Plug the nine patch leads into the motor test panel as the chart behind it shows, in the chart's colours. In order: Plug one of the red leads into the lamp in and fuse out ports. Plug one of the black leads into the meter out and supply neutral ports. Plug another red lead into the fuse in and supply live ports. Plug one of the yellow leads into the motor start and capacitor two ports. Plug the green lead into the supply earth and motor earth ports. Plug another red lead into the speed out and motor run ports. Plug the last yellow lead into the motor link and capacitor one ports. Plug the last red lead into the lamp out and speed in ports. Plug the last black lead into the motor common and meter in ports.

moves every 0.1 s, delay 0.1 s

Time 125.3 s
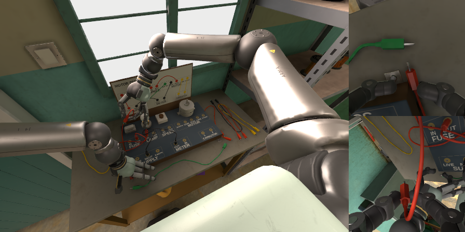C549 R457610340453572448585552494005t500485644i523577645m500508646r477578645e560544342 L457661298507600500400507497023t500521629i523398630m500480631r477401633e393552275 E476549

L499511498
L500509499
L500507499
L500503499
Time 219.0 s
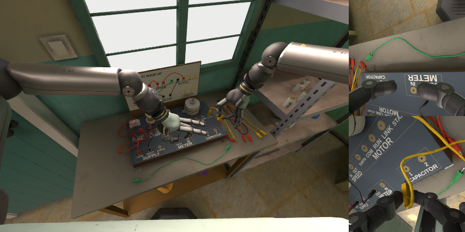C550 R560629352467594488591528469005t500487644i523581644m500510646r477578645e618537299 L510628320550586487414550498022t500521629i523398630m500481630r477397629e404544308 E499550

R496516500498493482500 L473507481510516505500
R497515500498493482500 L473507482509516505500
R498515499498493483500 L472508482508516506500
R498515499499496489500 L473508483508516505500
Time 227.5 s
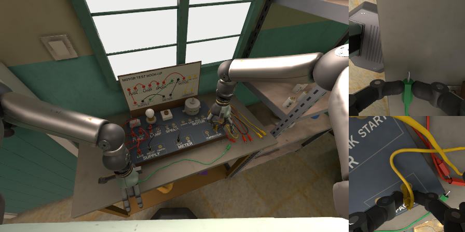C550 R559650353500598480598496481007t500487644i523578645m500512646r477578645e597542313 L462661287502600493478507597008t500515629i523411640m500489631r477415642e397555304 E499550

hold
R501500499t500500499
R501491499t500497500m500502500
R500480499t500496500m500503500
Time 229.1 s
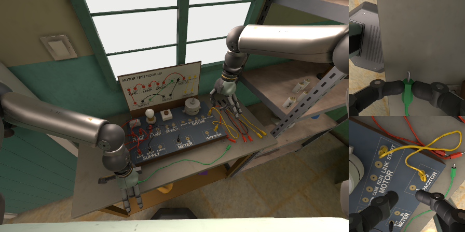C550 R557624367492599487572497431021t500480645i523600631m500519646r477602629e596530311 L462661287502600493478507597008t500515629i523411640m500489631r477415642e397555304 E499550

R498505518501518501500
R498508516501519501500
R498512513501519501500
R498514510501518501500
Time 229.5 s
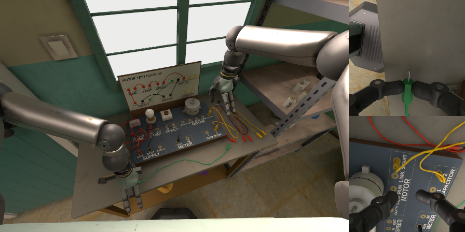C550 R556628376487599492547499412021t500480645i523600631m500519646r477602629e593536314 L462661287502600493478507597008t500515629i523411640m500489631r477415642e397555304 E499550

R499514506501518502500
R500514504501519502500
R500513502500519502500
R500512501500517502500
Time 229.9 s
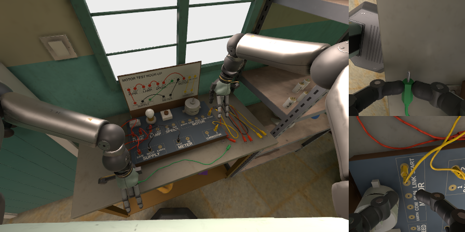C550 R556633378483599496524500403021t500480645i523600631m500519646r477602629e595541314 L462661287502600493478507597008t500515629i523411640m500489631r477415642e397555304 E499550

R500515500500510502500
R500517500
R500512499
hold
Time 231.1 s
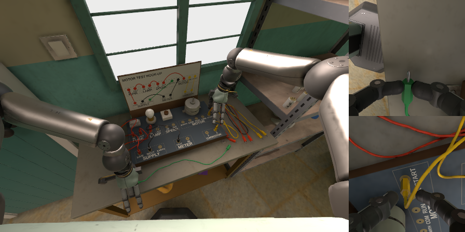C550 R556645378481598497512500401021t500480645i523600631m500519646r477602629e597549314 L462661287502600493478507597008t500515629i523411640m500489631r477415642e397555304 E499550

R500507499 Li500498498
Li500496497
Li500497498
Rt500502500i500502498m500499500 Li500502501
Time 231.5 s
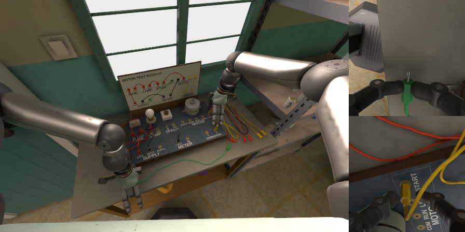C550 R556648378481598497512500401021t500480645i523600631m500519646r477602629e596551314 L462661287502600493478507597008t500514628i523409639m500489631r477415642e397555304 E499550

Rt500505500m500496500 Li500502501
hold
Rt500505500m500496500 Lt500497499i500502501m500506497
Rt500502500m500496500
Rt500499500m500496501 Li500503502
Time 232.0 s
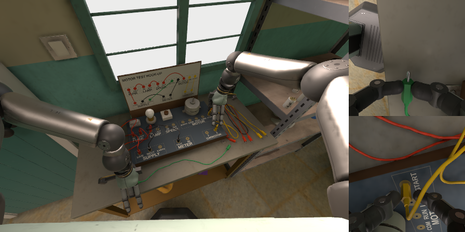C550 R556648378481598498512500401013t500484645i523600632m500515646r477602629e596551314 L462661287502600493478507597008t500514628i523412640m500489631r477415642e397555304 E499550

Rt500499500m500496501
Rt500505498m500494497
Rt500515494i500500499m500482491r500496504
Rt500516493i500496503m500482490r500494505
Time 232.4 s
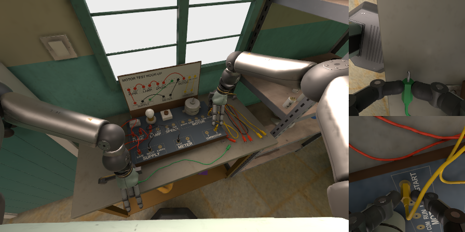C550 R556648378481598497512500401010t500484645i523600632m500512646r477602629e596551314 L462661287502600493478507597008t500515629i523414641m500489631r477415642e397555304 E499550

Rt500514494i500494505r500494505
Ri500495504m500482492r500494505
Rt500513495i500497502r500494505
Ri500497502r500493505
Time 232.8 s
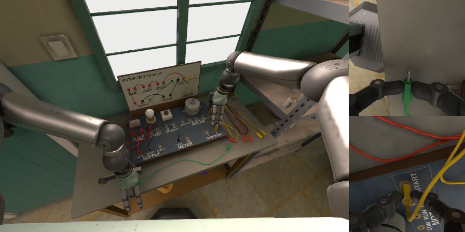C550 R556648378481598497512500401007t500486644i523592638m500511646r477596635e596551314 L462661287502600493478507597008t500515629i523414641m500489631r477415642e397555304 E499550

hold
Ri500497502m500481491r500496503
R500497498r500495503
R500495498
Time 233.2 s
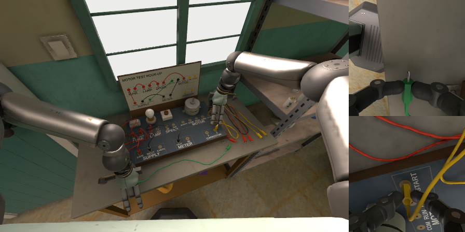C550 R556648378481598497512500401007t500486644i523589640m500512646r477590639e596551314 L462661287502600493478507597008t500515629i523414641m500489631r477415642e397555304 E499550

R500493499t500514494m500479490r500498501
R500490499t500517492m500475487r500498501
R499487498t500520491m500472484r500498501
R500487498t500521490m500470482
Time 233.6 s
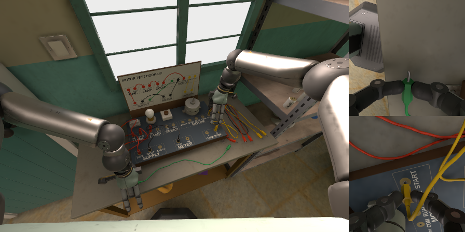C550 R556646378481598497512500401007t500486644i523587641m500511646r477585642e597550314 L462661287502600493478507597008t500515629i523414641m500489631r477415642e397555304 E499550

R500493499m500469482r500498501
Rr500498501
Rr500498501
hold
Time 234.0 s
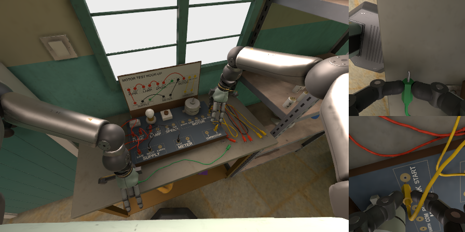C550 R556643378481598497512500401006t500487644i523587641m500511646r477583643e597549314 L462661287502600493478507597008t500515629i523414641m500489631r477415642e397555304 E499550

R500500498500500499500 L501497499i500499499r500498499
R500503500497500497500r500498501 L502488500i500496497r500495497
R500505502494500496500 L504479502500501499500i500493496r500493495
R498503501495500497500 L509473507496504495500i500493495r500493495
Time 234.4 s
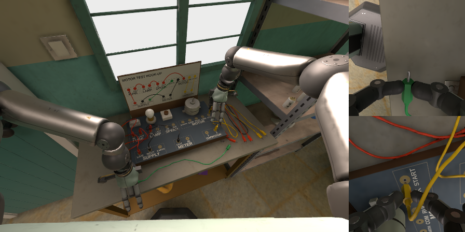C550 R556645379484598493512495401006t500487644i523587641m500511646r477581644e590549316 L463656288502600493478507597008t500515629i523410639m500489631r477411639e397552304 E499550

L515470510492507490500i500495496r500494496
L523468515491509487500i500495496
L528469519491509487500r500497498
L533471522491509487500
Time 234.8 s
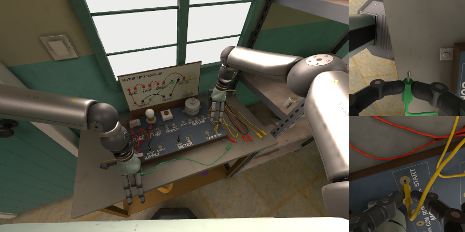C550 R556645379485599491512493401006t500487644i523587641m500511646r477581644e588550317 L472643294517597480492522597008t500515629i523406636m500489631r477405635e392546300 E499550

L535474524491508486500e509493506
L535478524492508486500
L536479525492508485500
L537480524493507485500
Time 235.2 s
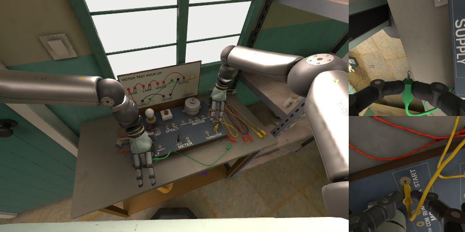C550 R556645379485599491512493401006t500487644i523587641m500511646r477581644e588549317 L486633302530589467508533594008t500515629i523404635m500489631r477404635e396543302 E499550

L538482525493507485500
L538484525494507485500
L537485525494506484500
L535487523494506484500
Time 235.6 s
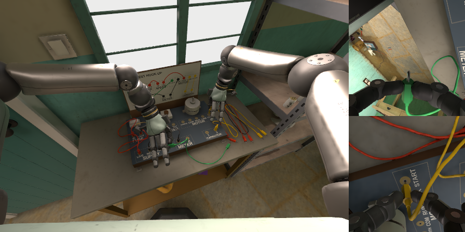C550 R556645379485599491512493401006t500487644i523587641m500511646r477581644e588549317 L504625314546575452528539588008t500515629i523403634m500489631r477404635e407547310 E499550

L534487523494506483500
L529490519495505484500
L525492516496504483500
L520494513496504483500
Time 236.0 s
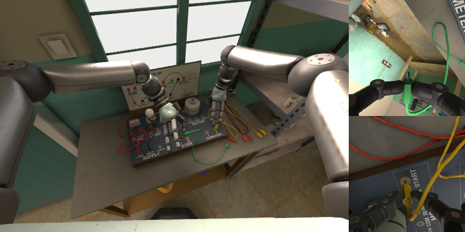C550 R555645379485599491512493401006t500487644i523587641m500511646r477581644e588549316 L517620322557560443543538582008t500515629i523403634m500489631r477404635e416551313 E499550

L515495510496504484500
L508497505497502490500
hold
hold
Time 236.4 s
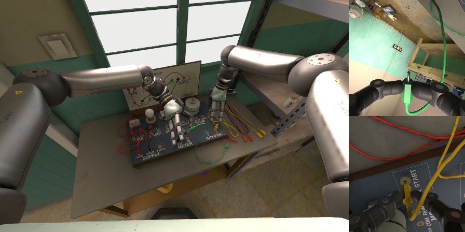C550 R555645379485599491512493401006t500487644i523587641m500511646r477581644e588549316 L522619326564545437553533578008t500515629i523403634m500489631r477404635e422557315 E499550

hold
hold
hold
hold
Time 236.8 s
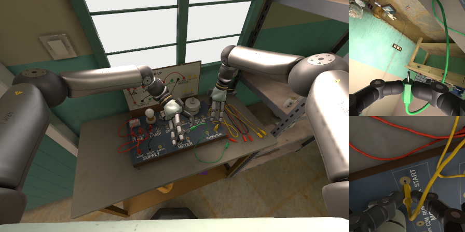C550 R556645379485599491512493401006t500487644i523587641m500511646r477581644e588549317 L522619326564545438553533578008t500515629i523403634m500489631r477404635e422557315 E499550

Lt500498499i500498498m500507496
L499500498
hold
hold
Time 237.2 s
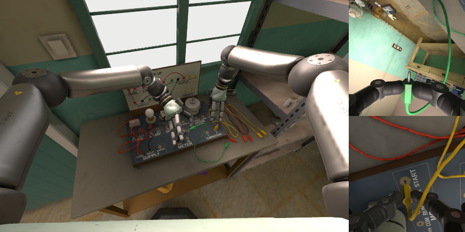C550 R555645379485599491512493401006t500487644i523587641m500511646r477581644e588549316 L522619326564545438553533578008t500515629i523405636m500490631r477404635e422557315 E499550

hold
hold
R500502498m500468481r500499500
R499504498
R499506498
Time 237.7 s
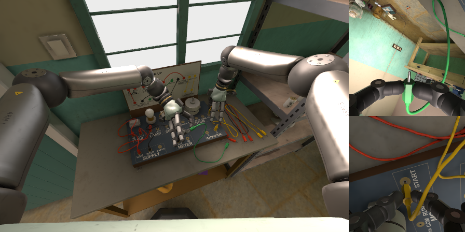C550 R555646379485599491512493401006t500487644i523587641m500511646r477580644e588550317 L522619326564545438553533578008t500515629i523405636m500490631r477404635e422557315 E499550

R499506499r500498501
R500506499t500521489m500467479
R500508498t500524487m500464476 L500499499
R500510498t500526486m500461474
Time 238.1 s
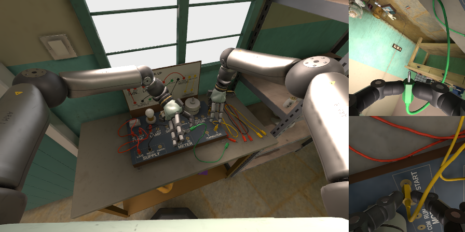C550 R555647379485599492512493401006t500487644i523587641m500511645r477578645e588551317 L522619326564545438553533578008t500515629i523405636m500490631r477404635e422557316 E499550

R500511498
R500512497
R500513497t500526485m500462475
R501513497
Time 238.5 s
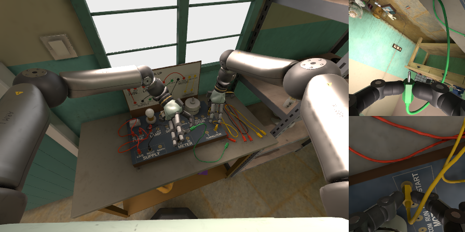C550 R555649380485599492512494401005t500488643i523587641m500511645r477578645e587552318 L522619327564545438553533578008t500515629i523405636m500490631r477404635e422557316 E499550

hold
hold
R501512497
hold
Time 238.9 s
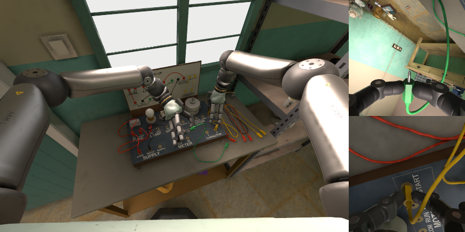C550 R556650380485599492512493401005t500489643i523587641m500512645r477578645e587553318 L522619327564545438553533578008t500515629i523405636m500490631r477404635e422557316 E499550

hold
R500509497
R500510497
R500511497
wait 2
R500506497t500513494m500478490
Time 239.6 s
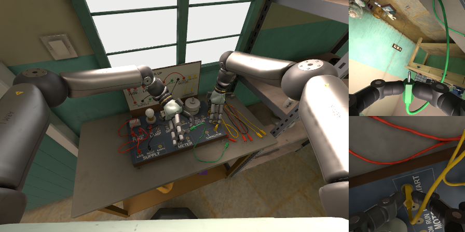C550 R556650380485598492512494401005t500489643i523587641m500512645r477578645e587553318 L522619327564545438553533578008t500515629i523405636m500490631r477404635e422557316 E499550

R500502497t500499500m500499500
R500502497m500500501
R500502497m500499500
Rt500499500m500499500
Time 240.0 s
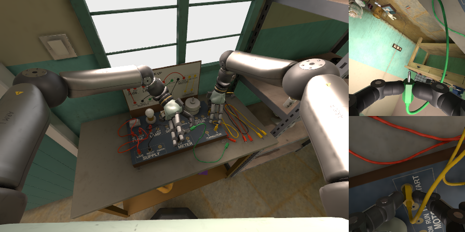C550 R555650379485598491512493401009t500487643i523587641m500514646r477578645e587552317 L522619326564545438553533578008t500515629i523405636m500490631r477404635e422557315 E499550

R499499497m500500499
R499490497t500497500m500502499
R499479496m500503499e501486500
R498468493m500502500
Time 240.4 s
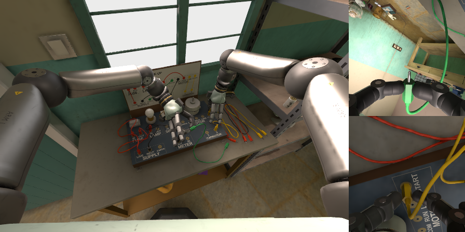C550 R555647379485599491512493401012t500485643i523587641m500515645r477578645e587552317 L522619326564545438553533578008t500515629i523405636m500490631r477404635e422557315 E499550

R496461488500499501500t500498500i500504497r500507496
R494458481501494506500t500497501i500508494m500502501r500514492
R492456475502489510500t500497501i500512491r500514492e531475484
R491460469502486512500t500497501i500510492m500502501r500513491e533475480
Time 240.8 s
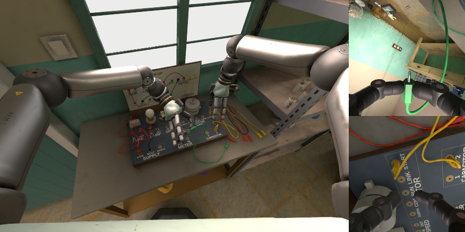C550 R554631373480598492518496402017t500483644i523592638m500517646r477586641e596542313 L522619326564545438553533578008t500515629i523405636m500490631r477404635e422557315 E499550

R488463463502485514500i500508494r500512492
R485468458503485514500t500498501r500510493
R484472456504485513500
R483476455505486513500i500501499r500503498
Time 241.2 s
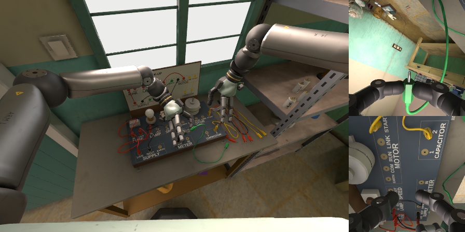C550 R548616357464593491539506408020t500480644i523601630m500518646r477601631e612535303 L522619326564545438553533578008t500515629i523405636m500490631r477404635e422557315 E499550

R483479454505486514500i500501499
R482480455506486514500
R482483458506487513500
R482487462507487513500
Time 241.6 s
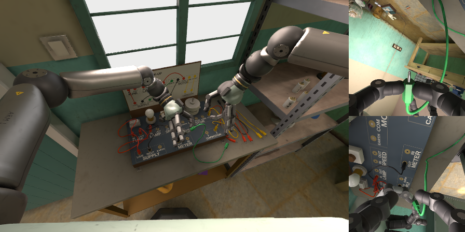C550 R540607339449585490554523419021t500480645i523602629m500518646r477602630e627537290 L522619326564545438553533578008t500515629i523405636m500490631r477404635e422557316 E499550

R483492468507487514500 Lt500497498m500505497
R484498476508488514500
R486502484508490513500
R491502491505493508500
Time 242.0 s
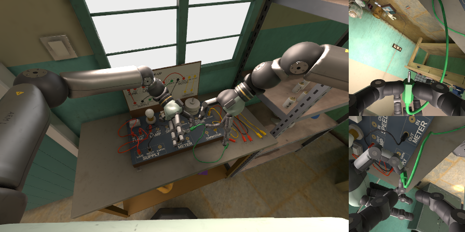C550 R533604327435575489561543434021t500480645i523602629m500518646r477602629e635542282 L522619327564545438553533578008t500515629i523405636m500490631r477404635e422557316 E499550

R496501496502497503500
hold
hold
R499499499
hold
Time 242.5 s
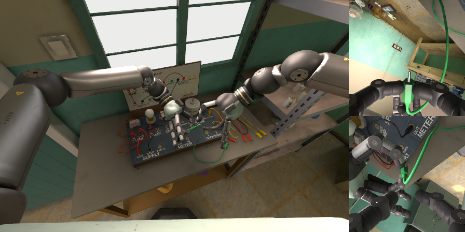C550 R532605325432572488562549438021t500480645i523602629m500518646r477602629e636545280 L522619326564545438553533578008t500515629i523405636m500490631r477404635e422557316 E499550

hold
R498499499
hold
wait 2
R495508500500500501500
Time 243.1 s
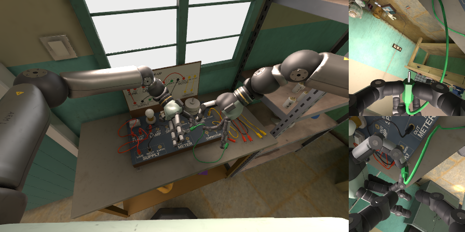C550 R531605325432572488562548438021t500480645i523602629m500518646r477602629e636545280 L522619326564545438553533578008t500515629i523405636m500490631r477404635e422557316 E499550

R490517501500499502500
R488520502
R489517503
R491514502
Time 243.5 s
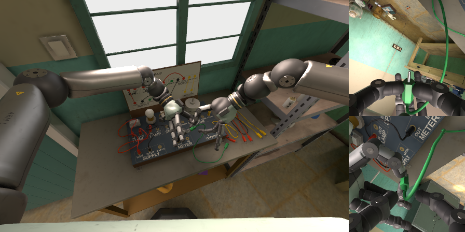C550 R528611326430571487561550439021t500480645i523602629m500518646r477602629e635547283 L522619326564545438553533578008t500515629i523405636m500490631r477404635e422557316 E499550

R493509500
R496504499
R498501499
hold
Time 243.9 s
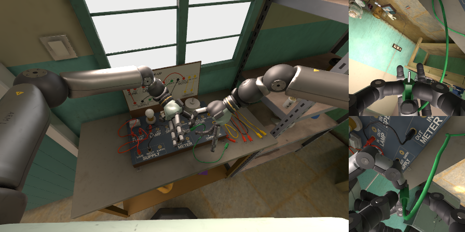C550 R526615327430571488561550439021t500480645i523602629m500518646r477602629e633549285 L522619326564545438553533578008t500515629i523405636m500490631r477404635e422557316 E499550

Rt500503500m500497500
Rt500505500m500495500
hold
Rt500505500m500495500
Rt500505500m500495500
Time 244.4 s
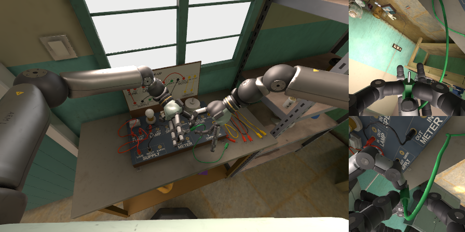C550 R525615327430571488561550439013t500483645i523602629m500514646r477602629e633549285 L522619326564545438553533578008t500515629i523405636m500490631r477404635e422557316 E499550

Rt500499500m500495500
Rt500501500m500499500
Rt500511495i500497502m500484492r500497502
Rt500523489i500494505m500471482r500494505
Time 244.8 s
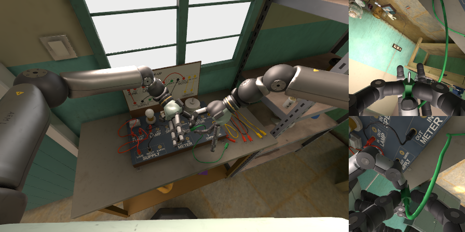C550 R526615327430571488561550439010t500484645i523602629m500511647r477602629e633549285 L522619326564545438553533578007t500515629i523405636m500490631r477404635e422557316 E499550

Rt500529483i500494505m500462473r500494505
Ri500494505m500463475r500494505
Rt500527485i500494505r500494505
Ri500493505r500493505
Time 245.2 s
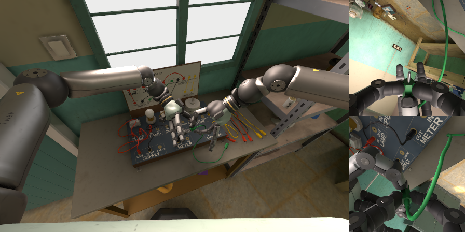C550 R525615327430571488561550439005t500487644i523596634m500510645r477596634e633549286 L522619326564545438553533578007t500515629i523405636m500490630r477404635e422557316 E499550

Ri500493504r500493504
Ri500493504r500494504
Ri500493504r500493504 Lt500498500i500498498m500503499
Ri500493504r500493504 Lt500501500i500499500m500501500
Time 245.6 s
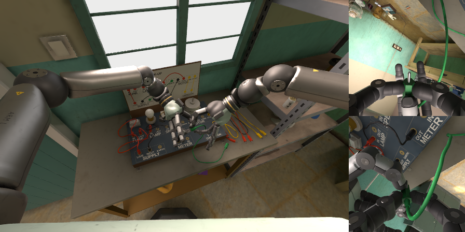C550 R525615327430571488561550439005t500487644i523587640m500510645r477588640e633549286 L522619326564545438553533578007t500515629i523405636m500490630r477404635e422557316 E499550

Ri500493504r500495502 Lm500499500
Rr500496502 Li500499499
Lt500501500m500498500
Ri500498501r500496502 Lt500502500i500502502m500498500
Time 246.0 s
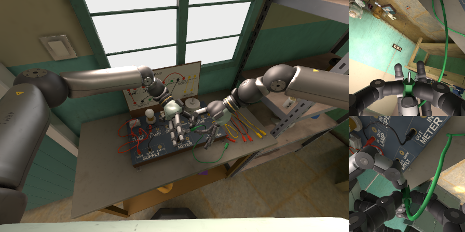C550 R525615327430571488561550438005t500487644i523580644m500510645r477581644e633549285 L522619326564545438553533578009t500516629i523406636m500489631r477404635e422557316 E499550

Lt500505500i500501501m500495500
Lt500505500i500496497m500493500r500497497
Lt500503500i500493494r500495496
Li500494495r500495496
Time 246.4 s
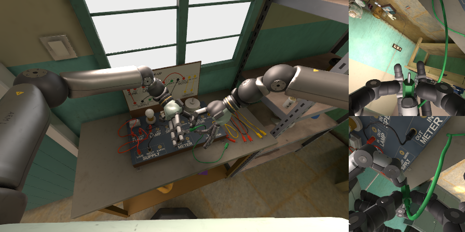C550 R526615327430571488561550439005t500487644i523579645m500510645r477578645e633549285 L522619326564545438553533578019t500520629i523404635m500484631r477403633e422557316 E499550

Li500496496r500496497
Li500496496
Lr500498499
Li500498498
hold
